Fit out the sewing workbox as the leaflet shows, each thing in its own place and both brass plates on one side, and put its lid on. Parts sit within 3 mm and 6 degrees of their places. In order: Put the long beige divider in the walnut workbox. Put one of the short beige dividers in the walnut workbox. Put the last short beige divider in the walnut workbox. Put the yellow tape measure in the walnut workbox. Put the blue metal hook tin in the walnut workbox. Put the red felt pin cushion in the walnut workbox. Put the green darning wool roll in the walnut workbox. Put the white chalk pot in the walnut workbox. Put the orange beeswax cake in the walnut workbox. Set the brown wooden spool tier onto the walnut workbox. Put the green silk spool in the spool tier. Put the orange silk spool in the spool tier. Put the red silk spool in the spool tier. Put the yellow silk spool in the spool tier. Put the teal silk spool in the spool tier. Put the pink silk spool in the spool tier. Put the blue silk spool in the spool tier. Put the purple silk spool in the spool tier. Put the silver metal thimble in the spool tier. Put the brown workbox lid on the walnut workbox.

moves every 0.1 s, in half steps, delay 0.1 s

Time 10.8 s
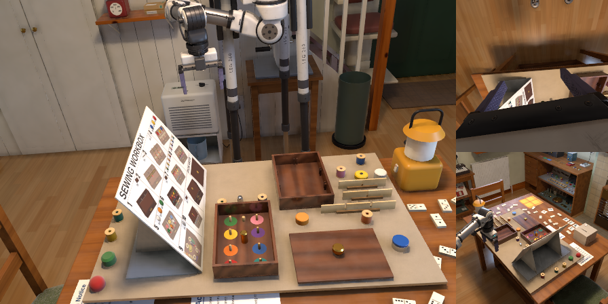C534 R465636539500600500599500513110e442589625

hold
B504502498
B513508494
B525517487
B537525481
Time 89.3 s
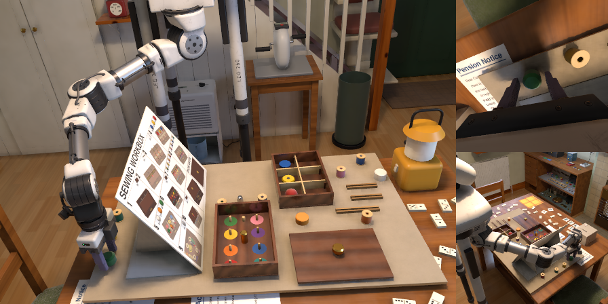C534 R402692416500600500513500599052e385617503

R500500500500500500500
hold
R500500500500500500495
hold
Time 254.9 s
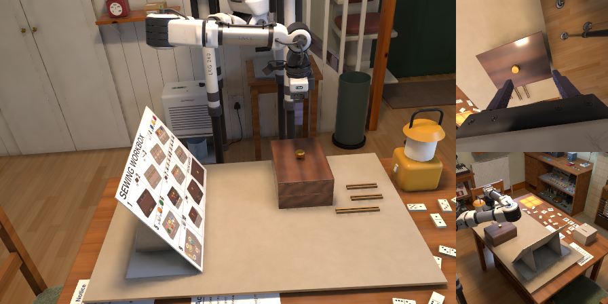C534 R536643497500600500510500600080e447576508

hold
hold
hold
hold
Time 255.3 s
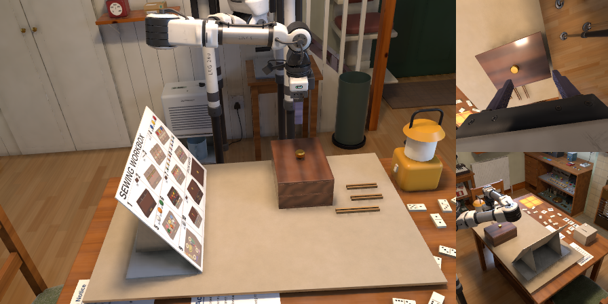C534 R536643497500600500510500600080e447576508

hold
hold
hold
hold
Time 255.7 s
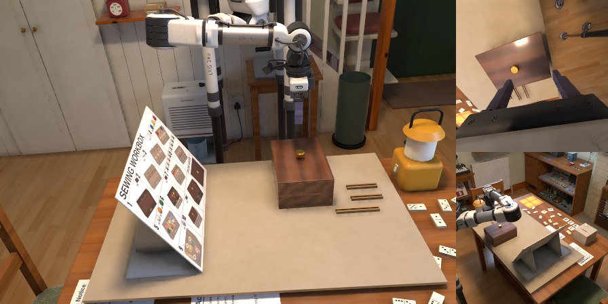C534 R536643497500600500510500600080e447576508

done
